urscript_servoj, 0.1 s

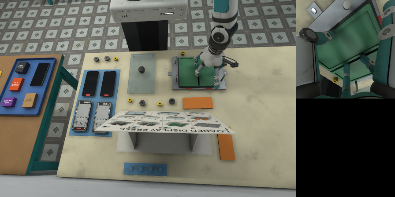R joints -53 38 124 0 19 143, 305 332 39, 0 -1 -100, 0 -100 1, 79, tips 0 -50 147, 100 -33 139, 25 39 146, -24 39 146, -100 -33 139. Torso joints 780. Base. Camera 759 119 739, -39 -10 -92, -3 99 -10
servoj([-0.9324, 0.6579, 2.1604, 0.0036, 0.3280, 2.4972])
rq_move(127)
set_thumb([0.000, -0.050, 0.147])
set_index([0.100, -0.033, 0.139])
set_middle([0.025, 0.039, 0.146])
set_ring([-0.024, 0.039, 0.146])
set_little([-0.100, -0.033, 0.139])
set_torso([0.780])
set_base([0.000, 0.000, 0.0000])

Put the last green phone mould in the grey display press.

servoj([-0.9322, 0.6567, 2.1608, 0.0036, 0.3281, 2.4970])
rq_move(105)
set_thumb([0.000, -0.056, 0.147])
set_index([0.110, -0.036, 0.131])
set_middle([0.033, 0.045, 0.146])
set_ring([-0.032, 0.045, 0.146])
set_little([-0.110, -0.036, 0.131])
set_base([0.000, 0.000, 0.0003])
